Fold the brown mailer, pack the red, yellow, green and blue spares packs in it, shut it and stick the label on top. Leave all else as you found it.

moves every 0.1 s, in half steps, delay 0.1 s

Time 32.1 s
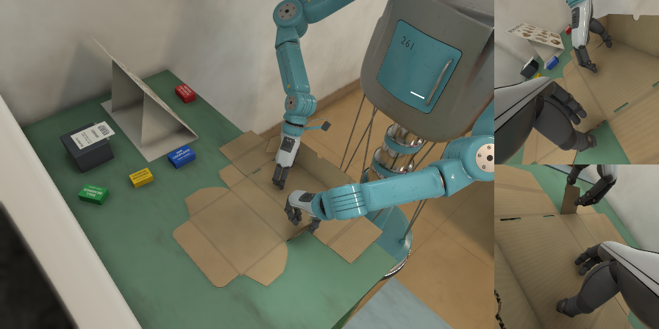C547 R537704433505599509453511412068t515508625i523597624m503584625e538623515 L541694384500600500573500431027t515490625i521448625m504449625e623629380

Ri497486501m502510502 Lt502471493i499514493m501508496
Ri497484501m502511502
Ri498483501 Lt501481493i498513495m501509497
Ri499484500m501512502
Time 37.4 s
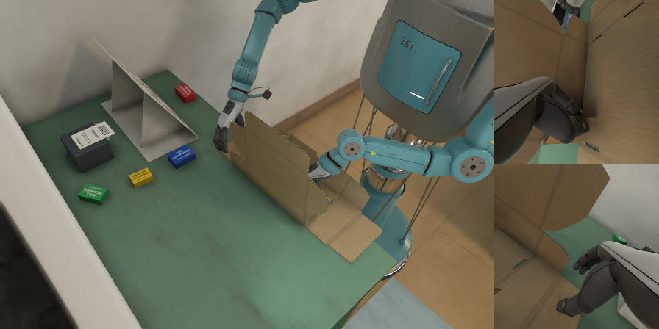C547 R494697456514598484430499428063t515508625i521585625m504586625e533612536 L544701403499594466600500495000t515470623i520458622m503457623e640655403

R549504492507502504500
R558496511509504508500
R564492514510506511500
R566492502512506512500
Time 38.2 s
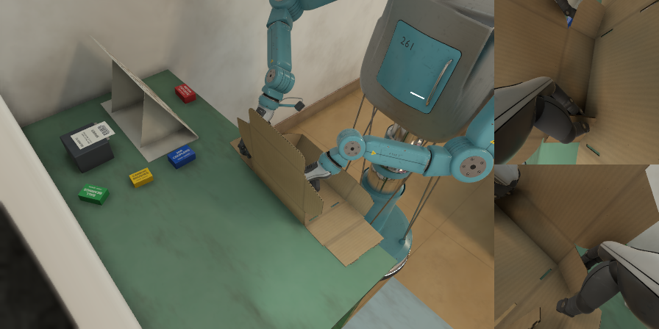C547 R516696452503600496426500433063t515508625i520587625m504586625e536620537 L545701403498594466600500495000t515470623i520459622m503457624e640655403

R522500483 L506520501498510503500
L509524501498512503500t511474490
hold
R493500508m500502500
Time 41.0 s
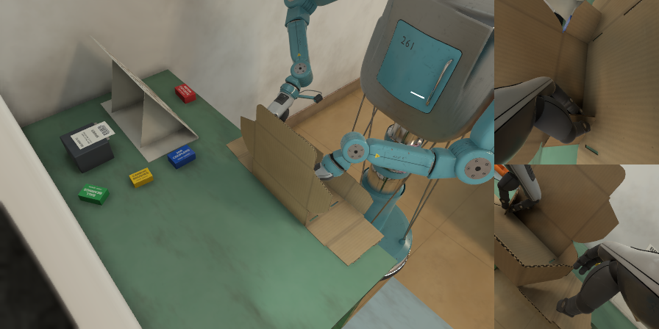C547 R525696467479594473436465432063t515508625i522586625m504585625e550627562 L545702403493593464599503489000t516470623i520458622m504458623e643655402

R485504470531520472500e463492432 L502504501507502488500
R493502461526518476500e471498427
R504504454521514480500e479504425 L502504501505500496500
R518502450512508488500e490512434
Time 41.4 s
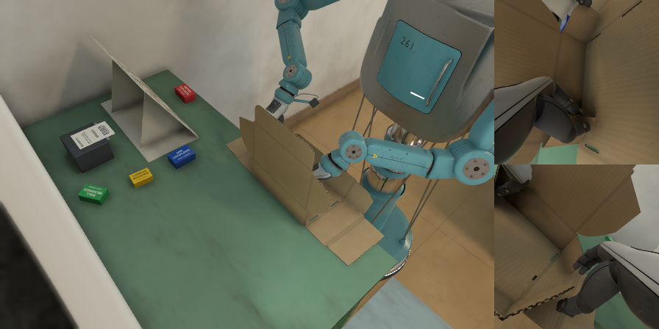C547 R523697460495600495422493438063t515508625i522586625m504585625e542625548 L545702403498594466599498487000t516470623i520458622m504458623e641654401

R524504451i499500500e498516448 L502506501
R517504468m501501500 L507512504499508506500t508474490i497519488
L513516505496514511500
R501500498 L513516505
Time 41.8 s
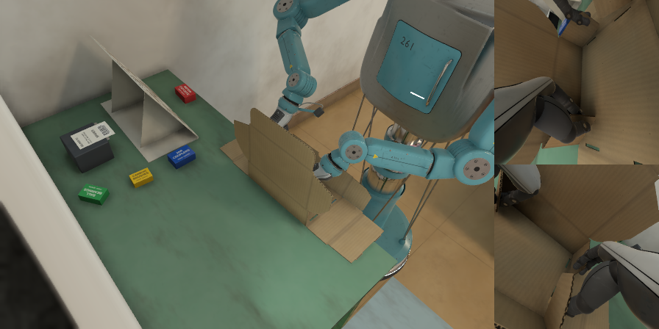C547 R526697452500600500420500440062t515508625i521585625m504585625e540627537 L546702403496594466599499485000t517470623i520458622m504458623e642654400

R498498503500500500500 L506512501499504502500
R487498522
R477496542499500502500
R484498555491496511500
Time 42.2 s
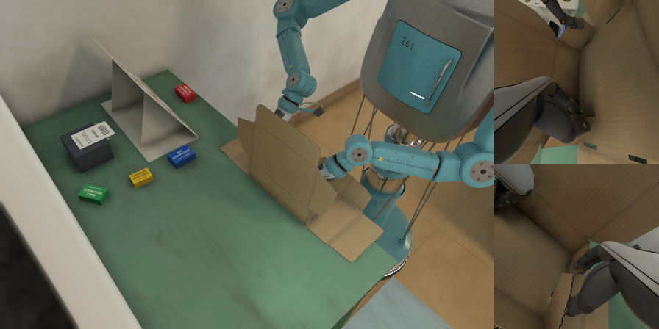C547 R526697453500600500420500440063t515508625i521585625m504586625e540627538 L547703403491593464598502481000t517470623i520459622m504458623e645655399

R500498556482490519500
R518498548475488522500i498502500m501496500
R528496540473486526500
R531498534472486528500m502494499
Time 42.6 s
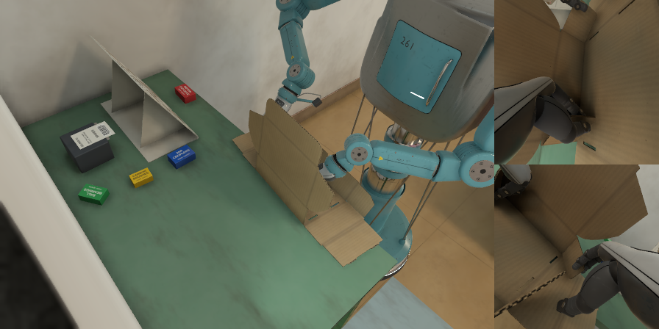C547 R525696464489599489425484436064t515508625i522584626m503590626e544626553 L547703404491593465598502480000t517470623i520459622m504458623e645655399

R533502531472484528500m501496499
R533502531472484528500m500499500e540508549
R533502531473484526500i501500500m499501501e537506540
R529504526475486522500
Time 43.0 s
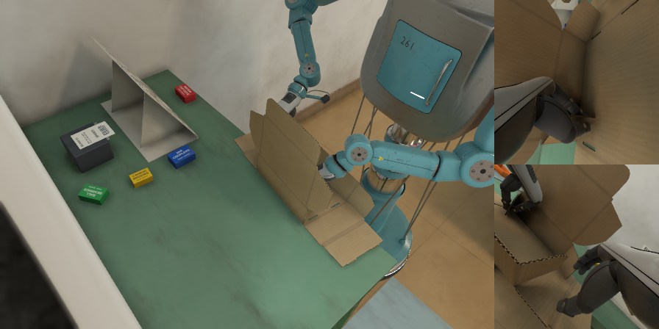C547 R530696469474592471436461434062t515508625i520586625m505584625e553628565 L547703404491593465598502480000t517470623i520459622m504457623e645655399

R523504520481490517500m500501500
R513502510489494510500 L502510497
R505502503
hold
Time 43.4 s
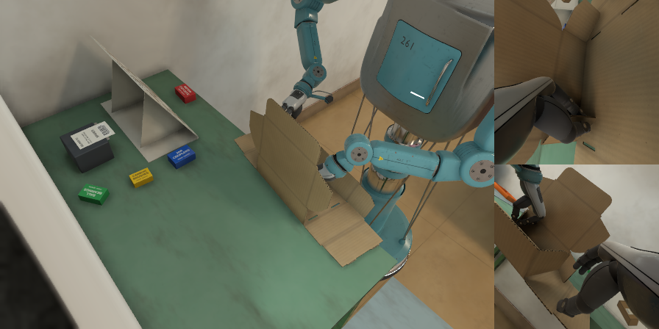C547 R536695474464581454450441436063t515508625i521586625m504585625e558629570 L547703404491593465598502480000t517470623i520459622m504457623e645655399

Lt507474490i497519488
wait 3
R501498498
hold
hold
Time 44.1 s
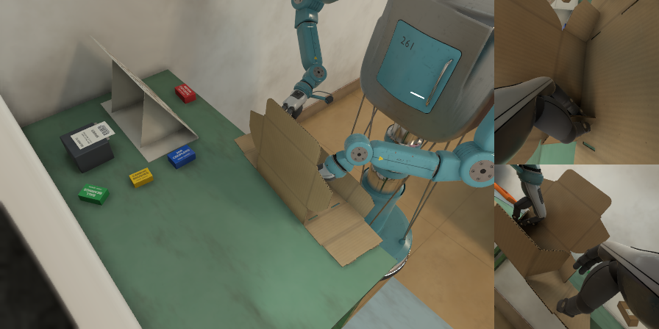C547 R536695474464581454450441436063t515508625i521586625m504585625e558629570 L547703404491593465598502480000t516470623i520459622m504457623e645655399

hold
R506522501494506506500
R515544502488510509500
R514550496484512511500
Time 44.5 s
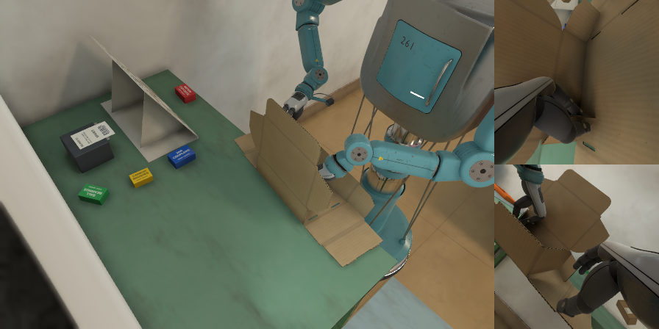C547 R537698474460579453450438439063t515508625i521586625m504585625e559631570 L547703404491593465598502480000t516470623i520459622m504457623e645655399

R502540489487512511500
R483518481493506508500
R474492478498498503500
R480468483500492500500
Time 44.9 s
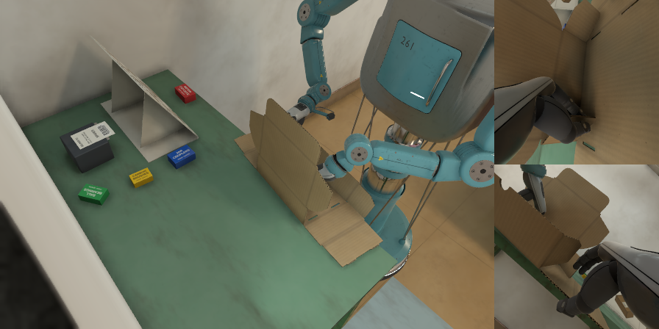C547 R536704471453572449451430447063t515508625i521586625m504585625e564640564 L547703404491593465598502480000t516470623i520459622m504457623e645655399

R494454490500486500500
R505450487500484500500
R508452482500482500500t501504500
R514458476500482500500
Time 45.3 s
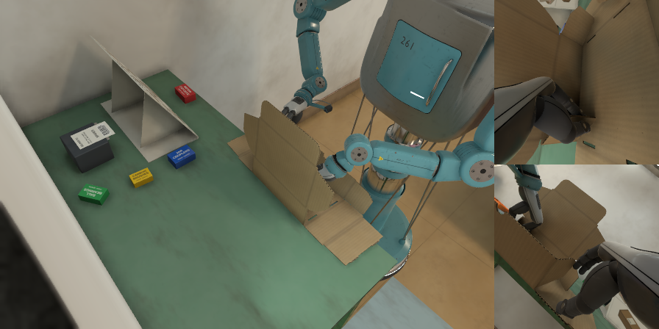C547 R535695468458572445457430443064t515507625i521586625m504585625e561635566 L547703404491593465598502480000t516470623i520459622m504457623e645655399

R519464472500482500500t500501500e481482500 L503510499
R520470470500484500500
R516480472500488500500
R502500497500500500500
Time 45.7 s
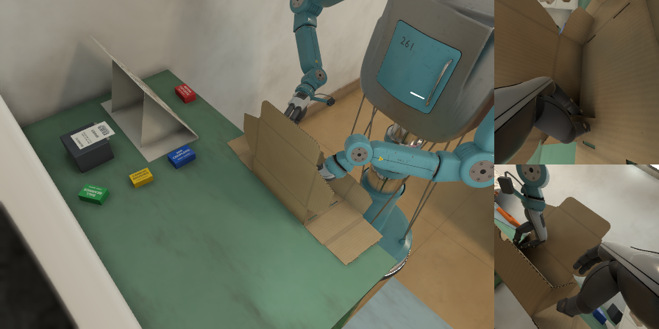C547 R539688462465572440464431438062t515508624i521586625m504585625e557631567 L547703404491593464598502480000t516470623i520459622m504457623e645655399

R487516522501512498500
R485526537503520495500
R491526539506524494500
R495520539511526493500
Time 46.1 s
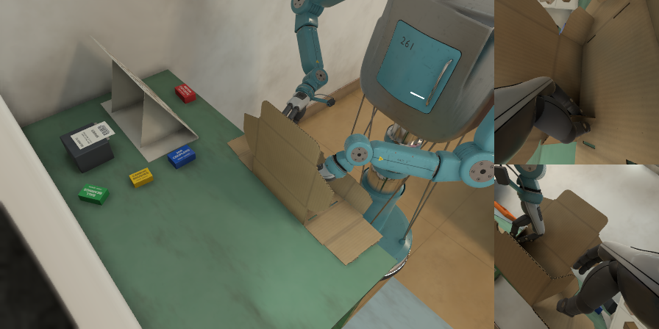C547 R537691467461574445457432440062t515508625i521586625m504585625e558632568 L547703404491593464598502480000t516470623i520459622m504457623e645655399

R500510539514524488500
R490488548518522478500
R479466555521520468500
R470452559524518463500
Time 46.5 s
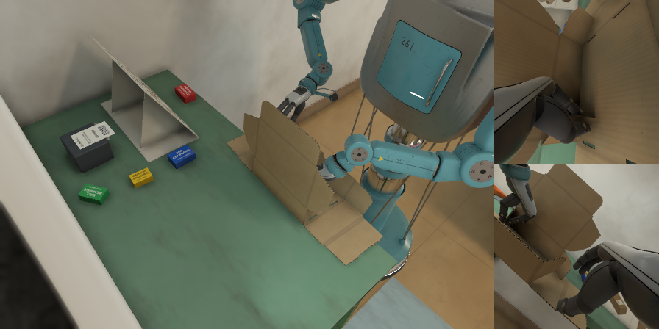C547 R536691477463584460439445442062t515508625i521586625m504585625e560629572 L547703404491593464598502480000t516470623i520459622m504457623e645655399

R468456562522516462500
R465478567522512462500
R462502568519508465500
R465516556514506473500 Lt507475491m502505497
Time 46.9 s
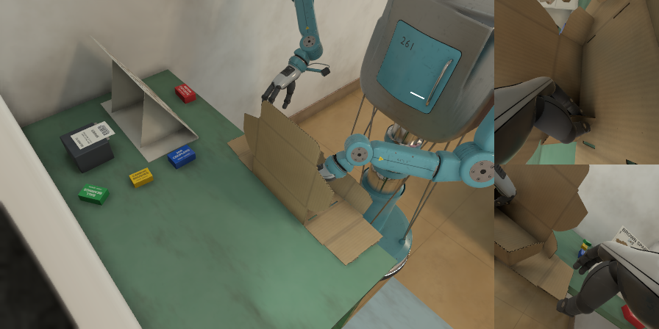C547 R530685492484596478422474443062t515508625i521586625m504585625e556612580 L547703404491593464598502480000t516470623i520459622m504457623e645655399

R472522539507504483500
R485516521503502490500
hold
hold
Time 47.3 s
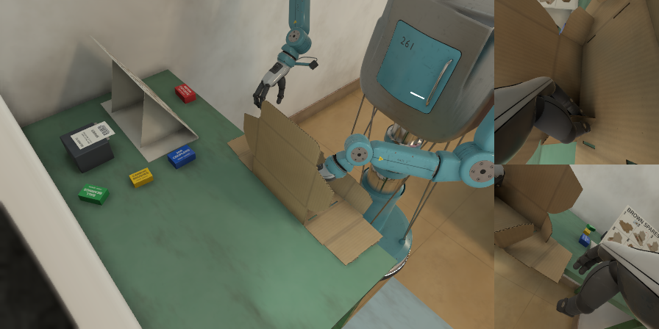C547 R526688499495598482419485444062t515508625i521586625m504585625e556605582 L547703404491593464598502480000t516471624i520459622m504458623e645655399

hold
R484504479501496498500 L498508499503496499500
R464508458501494494500e476520470 L494508499504492498500
R446512438502492489500e463528453 L492508498503488495500
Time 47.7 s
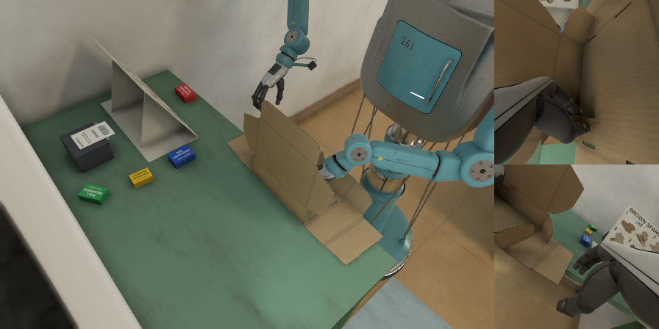C547 R524689497496598483419487442062t515508625i521586625m504585625e555606582 L547703404492593465598502482000t516471624i520459622m504458623e645655400

R435516425501490487500e454530436 L492506498503488495500
R430516414501488487500 L492504498502490497500
R426514410501488487500 L490504497502490497500
R433518409500488488500 L489504498502488497500
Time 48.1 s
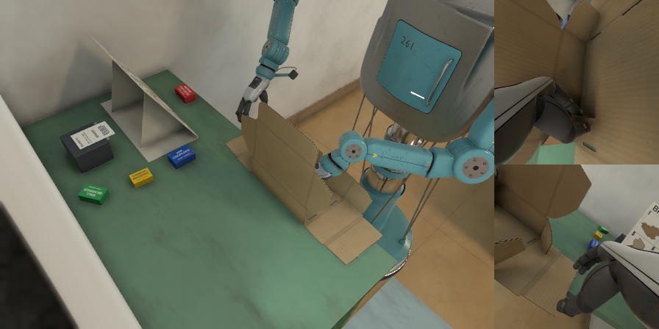C547 R511692481507598483423494436062t515508625i521586625m504585625e546612569 L545703404497594466599499489000t516471624i520459622m504458623e641654402

R444522414501492491500 L489504498503488495500
R470526422500496496500
R495524430
R524516447501502503500
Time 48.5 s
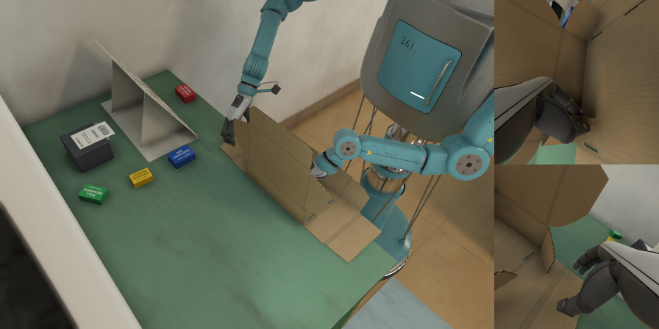C547 R501697463513598484427499432062t515508625i521586625m504585625e537615549 L544702404502594467600497495000t516471624i520459622m504458623e638654404

R545508466506504506500e507522488
R559500486511504509500
R563494495514506511500
R563494491514508511500
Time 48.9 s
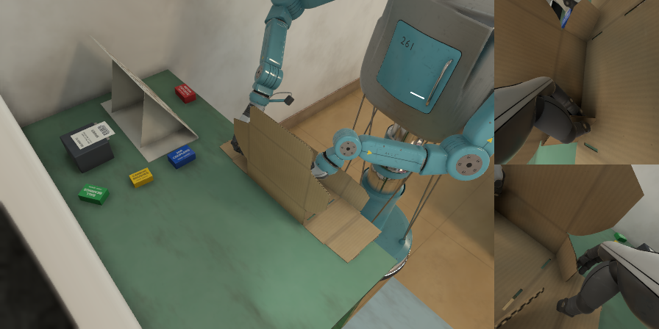C547 R511698457508599489425499434062t515508625i521586625m504585625e538620544 L544702404502594467600497495000t516471624i520459622m504458623e638654404

R559494479513506510500
R551496469511506509500i500499500
R542498469509504508500
R526500480507502504500
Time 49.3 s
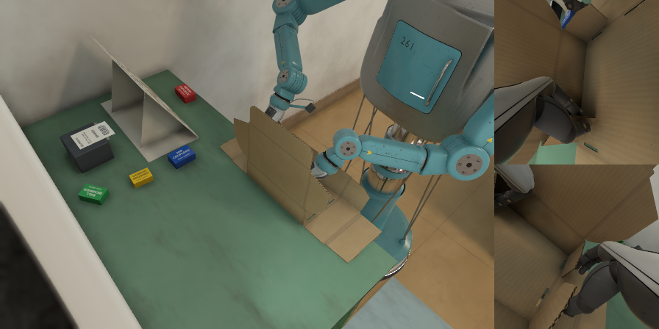C547 R522696453501600498422499438062t515508625i521586625m504585625e540625540 L544702404502594467600497495000t516471624i520459622m504458623e638654404

Ri500499500
hold
hold
R502502492t500494500i500506500m500506500
R505502487500498500500t500488500i500513500m500511500
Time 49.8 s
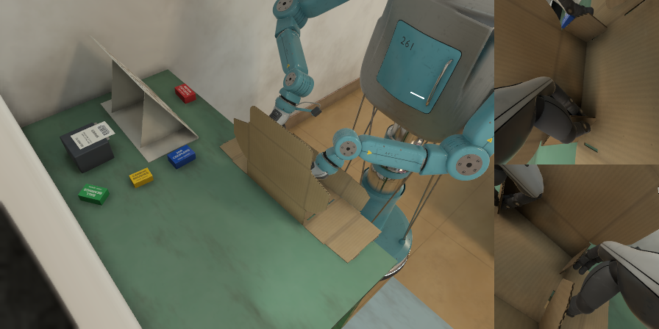C547 R524696451500600500421500438062t515508625i521585625m504585625e540627537 L544702404502594467600497495000t516471624i520459622m504458623e638654404

R507502483t501482499i500521498m500516500
R506502485t501481497i500518497m500515500
R507502483t502484495i500512496
R507502483500498500500t502489496i501509496
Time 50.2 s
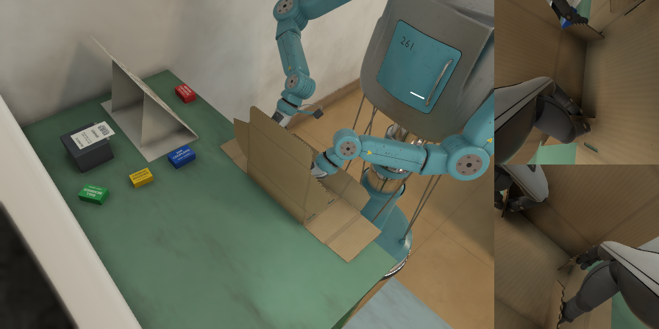C547 R526697449500600500422500438096t514491624i521605624m504602626e540628535 L544702404502594467600497495000t516471624i520459622m504458623e638654404

R507500483i501506497
R507500483t503497499i501502500e497498485
R507500483t503500500i501497502
R507502483500498500500t504502501i501495502
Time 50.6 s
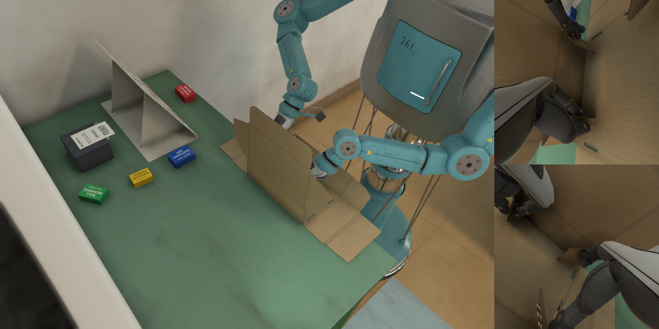C547 R527697446500600500422500437096t515481620i520611622m504606626e540628531 L544702404502594467600497495000t516471624i520459622m504458623e638654404

R506502485t504504501i501494502
R506502485500498500500t502506502
R507502483t501507502i501498500
R506502485t500506502i501498500
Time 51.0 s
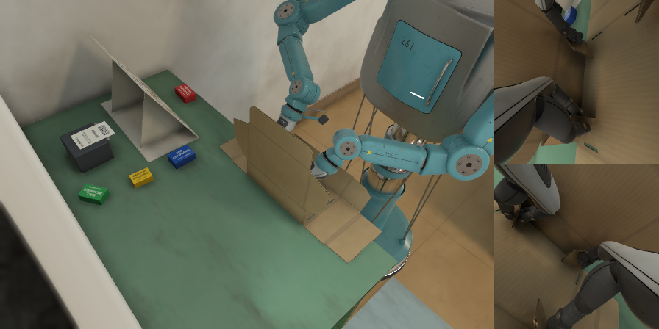C547 R529697442500600500423500436096t518486622i521604624m504606626e540629529 L544702404502594467600497495000t516471624i520459622m504458623e638654404

R503502490t500505501i500501500
Rt500504501
Ri500503500
Rt499501500m500501499
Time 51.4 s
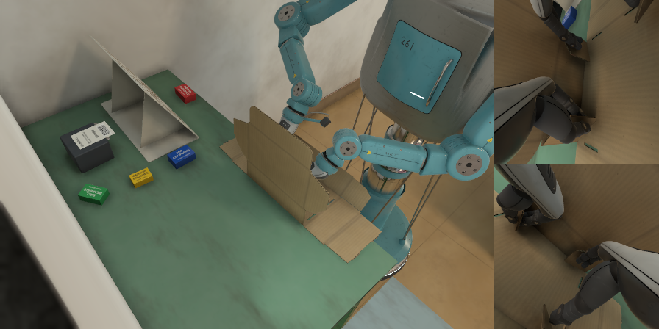C547 R530697440500600500423500436096t517493624i521604624m504606626e541629527 L544702404502594467600497495000t516471624i520459622m504458623e638654404

Ri500501500m500502499
Rt499499499
hold
Rt500499500
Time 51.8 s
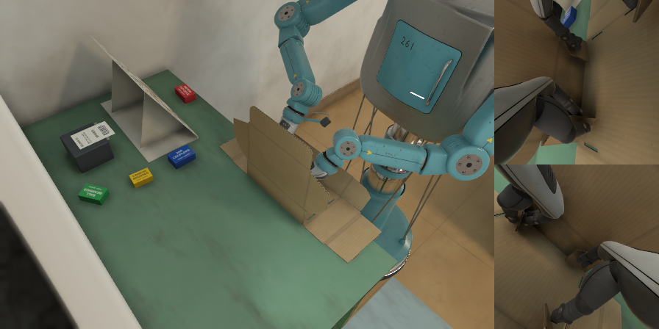C547 R530697440500600500423500436096t516494624i522606624m504606625e541629527 L544702404502594467600497495000t516471624i520459622m504458623e638654404

hold
hold
hold
hold
Rm500502500
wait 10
Rt501499499m501501500
hold
Rt501499500
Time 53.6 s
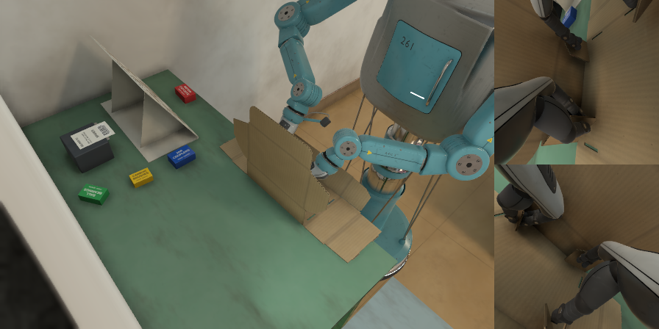C547 R530697440500600500423500436096t516494624i522606624m504607625e541629527 L544702404502594467600497495000t516471624i520459622m504458623e638654404

Rm501500500
Rm499500500
Rm499500500
hold
hold
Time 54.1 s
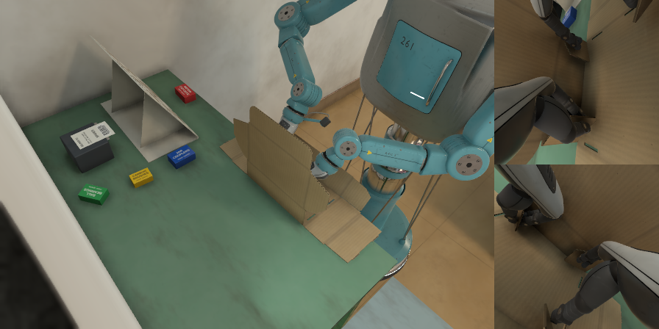C547 R529697440500600500423500436096t516494624i522606624m504606626e541629527 L544702404502594467600497495000t516471624i520459622m504458623e638654404

Rm501500500
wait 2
Rt500500499
hold
Rm500501499
Rt500499500
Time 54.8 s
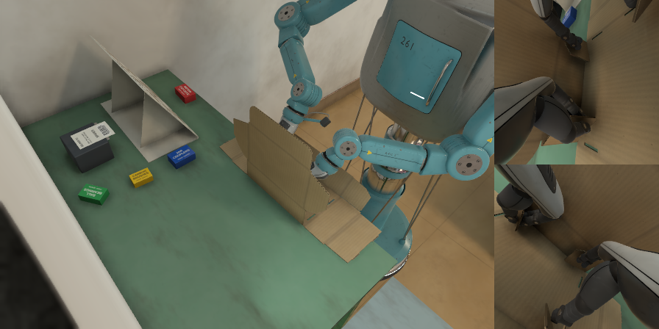C547 R530697440500600500423500436096t516494623i521606624m504606626e541629527 L544702404502594467600497495000t516471624i520459622m504458623e638654404

hold
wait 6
Rm500502500
Rt499507503i500497501m500497501
R495500504t499513502i500492501m500491500
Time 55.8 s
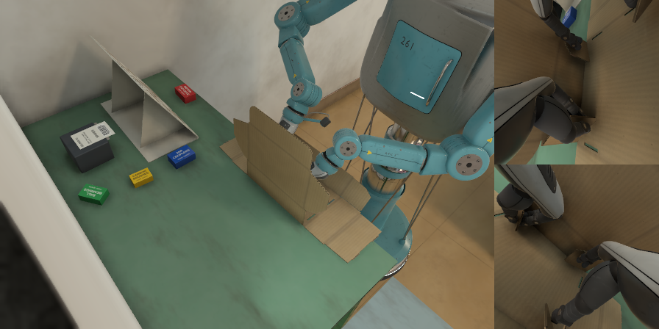C547 R530697440500600500423500436096t516494623i521606624m504606625e541629527 L544702404502594467600497495000t516471624i520459622m504458623e638654404

R491500511t500513501i500489501m500488500
R489500514t500507499i500488500m500489500
R489500514t500503499i500489500m500488500
R489500514i500496500m500495500
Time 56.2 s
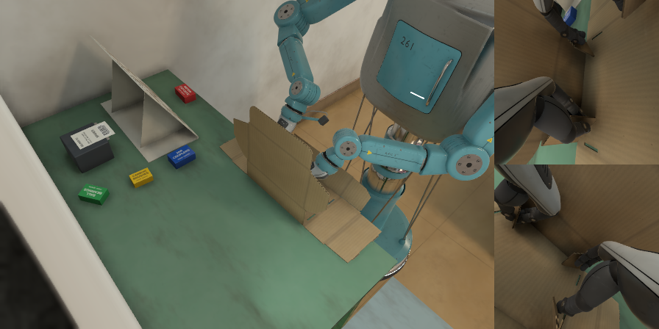C547 R528697442500600500423500436071t515507625i521593626m504594625e540629529 L544702404502594467600497495000t516471624i520459622m504458623e638654404

R489500514i500496500m500495500
R488500512t501505500i500497500m500499500
R487500513t501515499i500491500m500496500
R487500513t501521497i499487499m500493499
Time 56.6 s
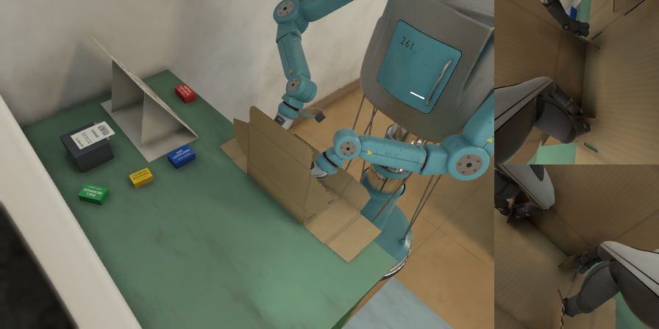C547 R526697445500600500423500436062t515509625i521586626m504587625e540628531 L544702404502594467600497495000t516471624i520459622m504458623e638654404

R490500513t501511498i500491499 Lt506474490i497519487
R490500513t500499500i500499500m500498500
R489500514t500491501i500505500m500501500
R489500514t499490501i500506500m500503500
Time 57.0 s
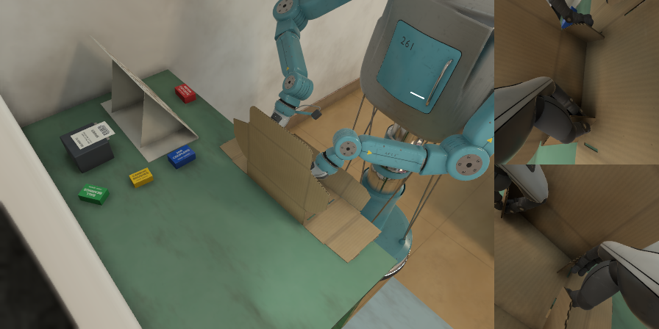C547 R524697448500600500423500436038t516525623i521575625m504581625e540627534 L544702404502594467600497495000t516471624i520459622m504458623e638654404

R490500513500498500500t500491501i500505500 L502508501502500501500
R493502508t500493501i500504501 L506512501499506506500
Rm500501500 L510518503497510510500
Rt500497500i500502500 L510516503498508508500
